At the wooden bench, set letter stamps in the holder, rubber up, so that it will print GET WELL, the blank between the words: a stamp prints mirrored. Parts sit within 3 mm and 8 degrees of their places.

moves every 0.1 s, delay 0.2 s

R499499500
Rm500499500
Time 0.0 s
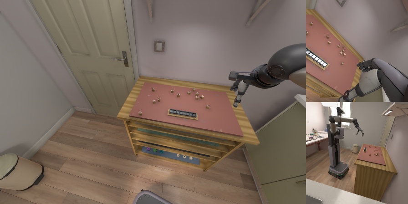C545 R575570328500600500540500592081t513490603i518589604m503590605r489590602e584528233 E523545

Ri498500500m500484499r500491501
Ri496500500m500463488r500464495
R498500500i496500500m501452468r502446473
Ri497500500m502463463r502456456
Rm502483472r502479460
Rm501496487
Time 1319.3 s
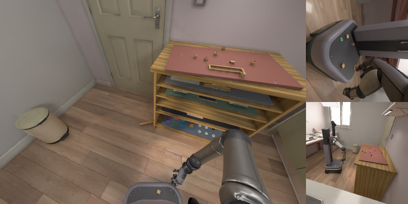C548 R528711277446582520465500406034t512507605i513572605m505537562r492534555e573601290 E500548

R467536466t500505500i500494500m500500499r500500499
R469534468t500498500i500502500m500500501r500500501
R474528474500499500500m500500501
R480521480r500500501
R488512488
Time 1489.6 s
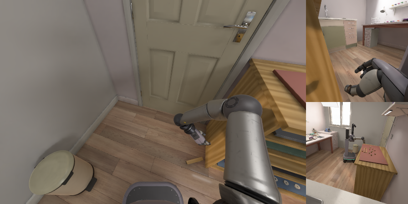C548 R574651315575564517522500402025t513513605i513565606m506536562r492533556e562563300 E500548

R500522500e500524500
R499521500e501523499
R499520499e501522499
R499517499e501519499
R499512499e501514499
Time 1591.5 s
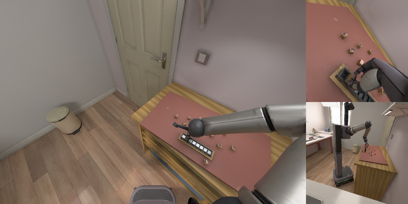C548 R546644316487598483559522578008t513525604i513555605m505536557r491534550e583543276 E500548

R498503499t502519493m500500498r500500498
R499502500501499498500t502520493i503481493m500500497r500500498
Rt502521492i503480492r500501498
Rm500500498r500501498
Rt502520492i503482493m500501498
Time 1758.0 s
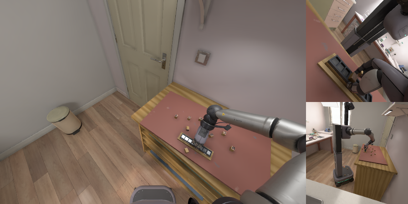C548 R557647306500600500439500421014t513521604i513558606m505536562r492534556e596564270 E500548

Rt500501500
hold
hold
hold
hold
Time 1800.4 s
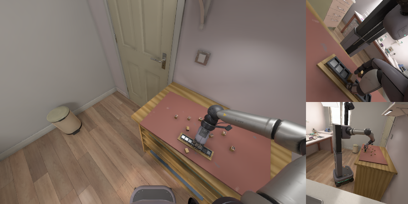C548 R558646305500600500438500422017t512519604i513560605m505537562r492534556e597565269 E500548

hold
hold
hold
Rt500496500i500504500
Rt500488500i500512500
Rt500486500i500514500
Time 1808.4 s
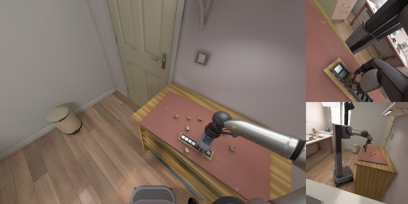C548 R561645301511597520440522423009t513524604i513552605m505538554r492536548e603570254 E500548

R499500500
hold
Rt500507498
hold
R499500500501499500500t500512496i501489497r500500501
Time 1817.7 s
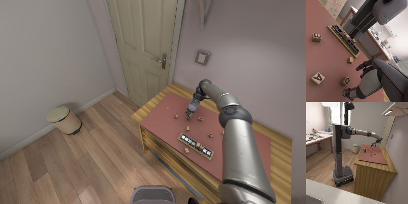C548 R557643351500600500433500425039t512504604i513574605m506537562r492534555e564577300 E500548

R498512499500498500500t500513500i500487500
R498516499500497500500i500487500
R498517500t500511500i500488500
R498514499t500509500i500490500
R499510499t500508500i500495500
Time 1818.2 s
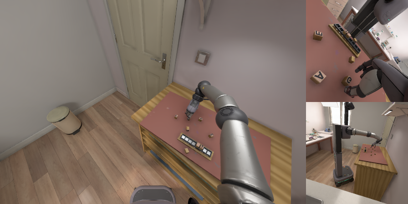C548 R557646351500600500435500424025t512513605i513564605m506537562r492534555e563580301 E500548

R499506499t500503500i500495500
Rt500504500
Rt500502499i500496499
Rt500502500i500499500
Rt500503499i500496499
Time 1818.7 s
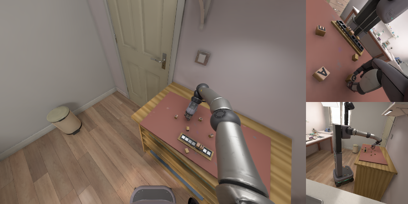C548 R557650351500600500436500424011t512522605i513555605m506537562r492534555e560584301 E500548

Rt501507498i501493498m500500497r500500498
hold
Rr500500497
R499496499m500500497
R499490499i501494499r500500498
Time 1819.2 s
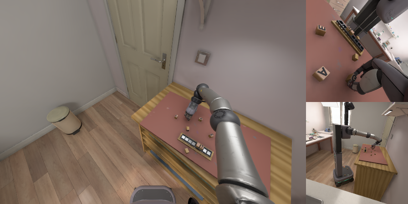C548 R557650351500600500436500424008t513524604i513553605m506537560r492534553e560584301 E500548

R500483497t500506499m500500497r500500498
R501476492500499499500
R503473482500499498500m500500497r500500498
R505472469500499496500
R508476456501500495500t501504499i501496499m500500499r500501499e552460465
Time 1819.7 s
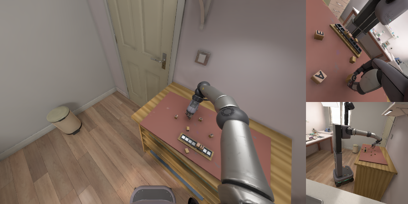C548 R558645349501600500436501423008t512524604i513553605m506537556r492534550e564580300 E500548

R510483446501499493500t500503499i500497499m500500501e552467457
R510490438501499493500t500502499i500498499m500500502r500501501
R510495433500498492500t500502500m500500502r500500502
R510499432500499492500t501504499i501496499
R511501432500499492500t501506499i501494499r499500500
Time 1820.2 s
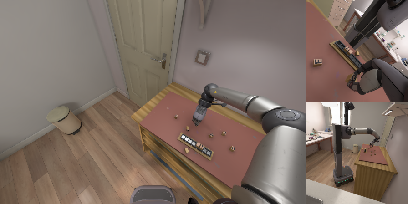C548 R562637330510599502437508423009t512524604i513553605m506537556r492535550e583564286 E500548

R510503436500499493500m500500499r500501499
R509504441500498493500r500501498
R507505451500498494500t500506499i500493498m500500498
R505504462500499495500t500505499i500495498
R503503475t500504499i500496499m499500500
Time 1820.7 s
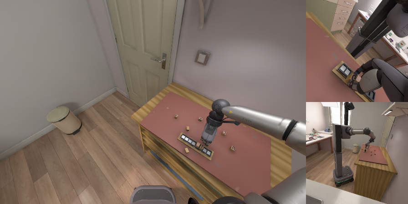C548 R567638304521598503439515422008t513524604i513553605m506537556r492536549e599562264 E500548

Rt500503499i500497499m500500501r500499501
Rm500500502r500499502
Rm500500502
Rt501505499i501495499
Rt501507499i501494499
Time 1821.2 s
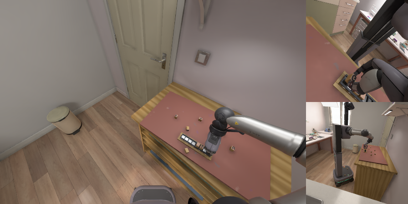C548 R569639295524597503440517422009t513524604i513553605m506537556r492535550e603567254 E500548

R499500500i501493498m500500499r500501499
R499504500m500500498r500501498
R499508500499500501500t500504499i500495498
R500510500t500503499i500497499m500501500r500499500
R500510500m500500502r500499501
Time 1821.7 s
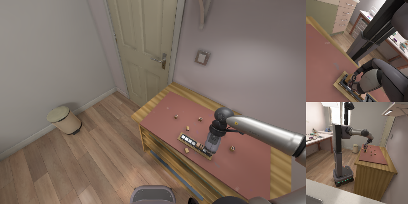C548 R569640296524597503440517422008t513524604i513552605m506537556r492536549e603567255 E500548

R499508500i500498500r500499502
R499506500t501505499i501495499
Rt500506499i501494499
R499501500m500500499r500501499
Rt500504499i500495499
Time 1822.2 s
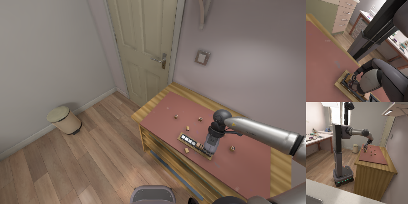C548 R569644295523597502440516421008t513524604i513553605m506537557r492534551e602567257 E500548

Rt500503499i500496499
Rt500502500i500497499m500500501r500499501
Ri500498499m500500502r500499502
R498499500500501500500t500502500m500500503
R497500500499501500500i500499500r500500502
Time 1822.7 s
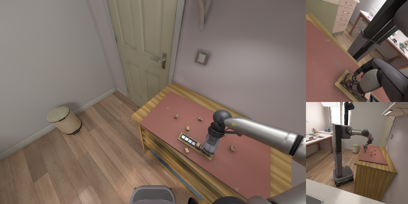C548 R569644296523597502440516421009t512523605i513553605m506537557r492535550e602567257 E500548

R496500500500501501500t500501500m500500502
R497500500501500503500r500500502
R499500499503500504500m500500501
R501500498504499505500m500500501
R502501497506498506500
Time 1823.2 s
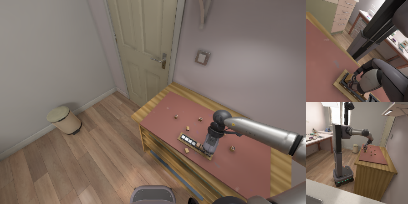C548 R568644296521598502439515422010t512523605i513553606m506537560r492534553e602567257 E500548

R501501497507498506500
R501502497507498505500
R500501498506499503500
R500502498505499502500
Rt501502499m500500501
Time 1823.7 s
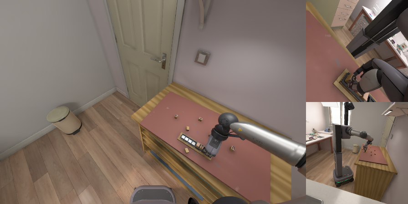C548 R569645295513598512440517422010t512523605i513553606m506537560r492534554e604572249 E500548

R500501499502500500500
hold
hold
hold
R499500500501498502500t500504499i500498499
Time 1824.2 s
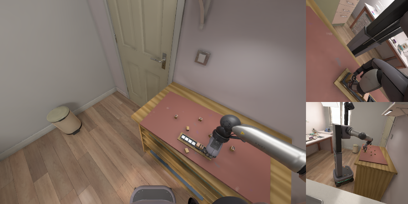C548 R569645295512598516440520423009t513523604i513553606m506536561r492534554e605576245 E500548

R498500500501496503500t500509498i501493498m500500499
R499500500t501515496i502487495m500500497r500500498
R499501500t502521493i504481492
R499502500500499501500t502521493i504480492m500500497r500500498
Rt502521492m500500497r500500498
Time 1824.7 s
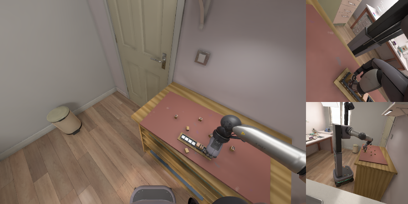C548 R569645295509598517442519421007t513524604i513552605m506537559r492534553e605576245 E500548

Rt501522492i499480491r500500498
R501502499m500500497r500500498
Rr500500498
Rt501522492m500500498r500501498
Rt502521493i501483493m500501498r500501498
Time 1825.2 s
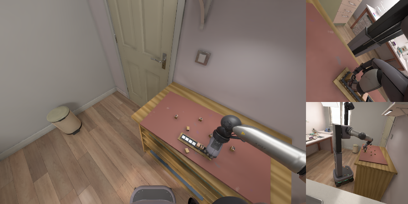C548 R569646295508598517442519421007t514524604i516551605m506537555r492534550e605576245 E500548

Rt502519494i501485494r500501498
Rt501517495i500487495
Rt501516495i500488496r500501499
Rt502515496i501489497
Rt502514496i502490497
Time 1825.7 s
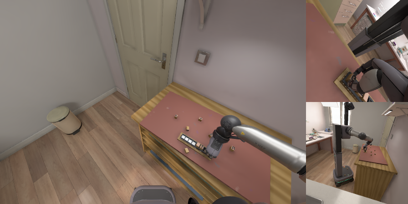C548 R569646295508598517442519420008t513524605i513551605m506538553r492536547e605576245 E500548

Ri502491497
Rt502512497i501492497
R499499500t501511497i500493498
R499499499501500500500
R499499498504498501500t501514496i501491497
R499499498505497502500
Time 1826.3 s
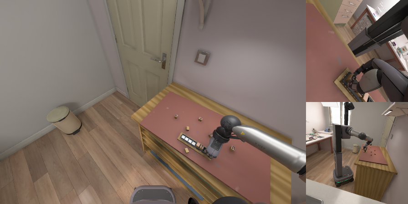C548 R569646295508598517442519420008t514523605i514551605m506538553r492536547e605576245 E500548

R499500498504498501500t502513497
hold
R498501500501500500500
hold
R499501500
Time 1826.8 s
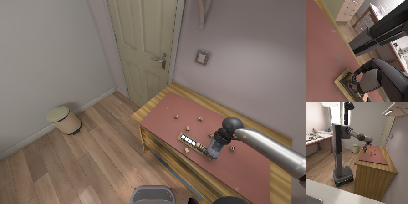C548 R569646295506597522444522420008t513523605i513551605m506538553r492536547e605580241 E500548

hold
R499501500
Rt501513497i501493498
hold
hold
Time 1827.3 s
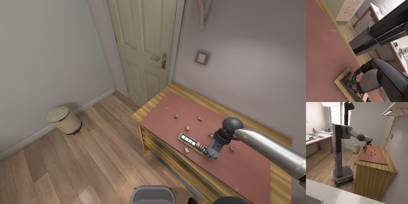C548 R569646295506597522444522420009t514523605i513551605m506538553r492536547e605580241 E500548

hold
Rt501512497i501494498
R498502499t501511497
R499502499499500501500
R499502500496500503500
R500502501494500505500t501516495i501492498
R501502502491500507500t501518494i501490497
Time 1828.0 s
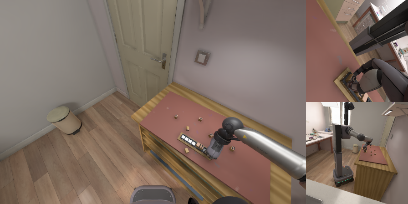C548 R569646295506597522444521420009t513522605i513550604m506538553r492536547e605580241 E500548

R501502503490499508500t502519494i502489496
R501502502491499507500t502517495
R500502502493500505500
Rt501518494i501487496
Rt501520493i501486495
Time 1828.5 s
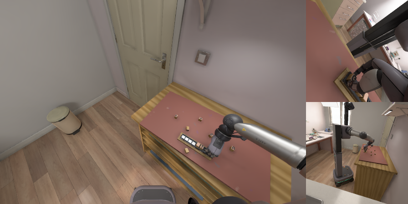C548 R569647295496599510443506418008t514524604i514551605m506538553r492536547e605574247 E500548

Ri502486495
Rt502518494
Ri502487495
Rt501517495
Rt501516495i502489496
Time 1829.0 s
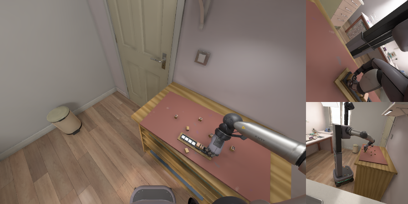C548 R569647296495600508443504418008t513524604i513551605m506538553r492536547e604572250 E500548

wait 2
Rt501517495i502488496
Rt501518494i502487495
Rt501511497i501492498
R499500499t500502500i500499500
Rt500499500i500501500
Rt500498500i500503500
R499499500t500497500i500504500
hold
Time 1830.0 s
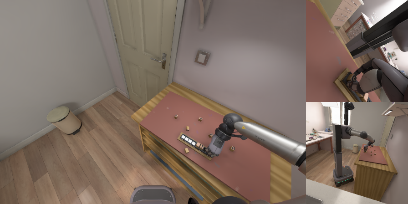C548 R569647295495600508443504418010t513522605i513552605m506538553r492536547e604573249 E500548

hold
R499499500i500502500m500499503r500499503
Rt500500499i500502500m500499506r500498505
Rt500501500m499499507r500498505
Ri500502500r500499505
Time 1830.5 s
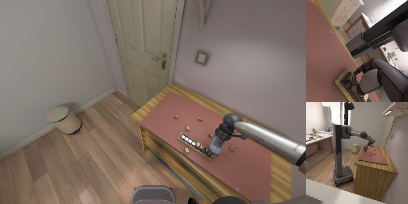C548 R569646295495600508443503418015t513519605i513556605m506537554r492536548e604573249 E500548

Rr500499504
Rm500500502
Rm500500502
Rr500500501
Rt500498500i500502501
Rt500489500i500510501
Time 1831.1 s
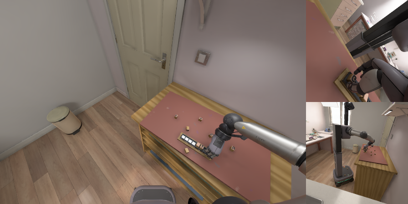C548 R569646295495600508443503418015t513520605i513559605m505536562r492534555e604573249 E500548

Rt500484500i500515500
hold
hold
R499497500
R499493500
R499488500500498500500
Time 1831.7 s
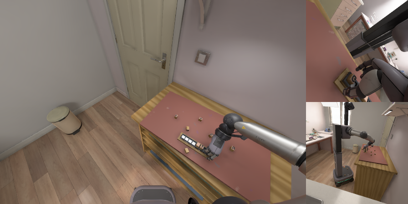C548 R569646295495600508443503418037t513505605i513573605m505536562r492534556e604573249 E500548

R500484501500496500500
R501483504500490500500
R503484507499482500500
R505488510499472499500
R506493514499464498500
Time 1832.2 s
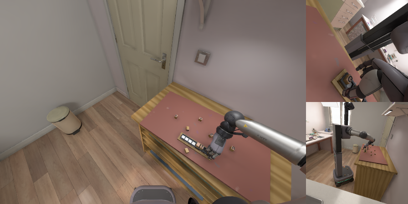C548 R570642296494600508447504416039t513504605i513574605m505536562r492534556e604572249 E500548

R508496517499456498500
R509498518499451498500
R510499520499446498500
R511499521500443497500
R511499522500440497500
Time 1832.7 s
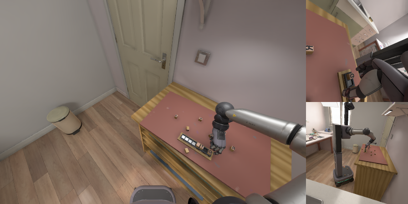C548 R573639301493600503497503400039t513504605i513574605m505536562r492534556e599562263 E500548

R511499521500439497500
R511499521501439497500
R511499521501441498500e502496495
R511500520502444498500
R510502518502447498500
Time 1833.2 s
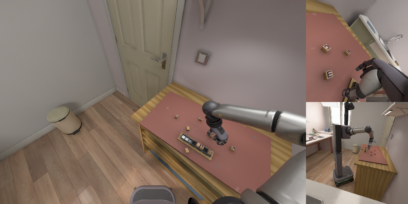C548 R578639310497600498574501433039t513504605i513574605m505536562r492534556e594557271 E500548

R509505516502452498500
R507507514501458499500
R505507512501466499500
R504506509501475499500
R502504505501485500500
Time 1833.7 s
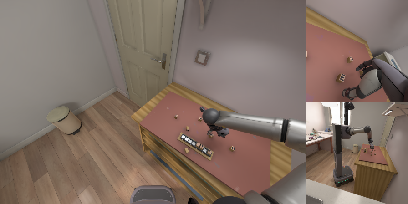C548 R583641318500600499600500501039t513504605i513574605m505536562r492534556e597557266 E500548

R501502502501492500500
hold
R499500500
hold
hold
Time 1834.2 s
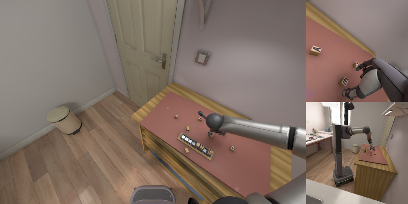C548 R584643320500600500597500525039t513504605i513574605m505536562r492534556e599559262 E500548

R498505500500499500500t500505500i500493500
R496512500500498500500t500511500i500487500
R496516500500497500500t500511500i500487500
R496517500t500510500i500488500
R498514500t500509500
R498511500t500509500
